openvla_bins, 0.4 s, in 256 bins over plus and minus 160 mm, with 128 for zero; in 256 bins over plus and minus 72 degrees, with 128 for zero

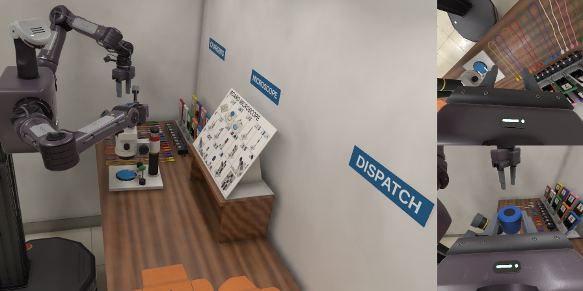R -361 -154 1535, -32 -21 92, 95 -8 31, 46. L -444 -246 1745, -12 89 45, 41 -37 84, 54. Base. Camera 942, 11 -89 -45

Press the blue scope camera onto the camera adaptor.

128 130 129 128 128 128 74 128 128 128 128 128 128 125 128 128 128
